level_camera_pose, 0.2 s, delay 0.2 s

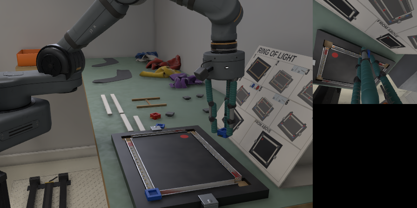R 179 300 751, 6 100 -2, 99 -6 -8, 33. Base. Camera 381, 0 30 95, 100 0 0
R545575438506600498599494492033 B500500500

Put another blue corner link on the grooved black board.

R546575409508600496593491464024
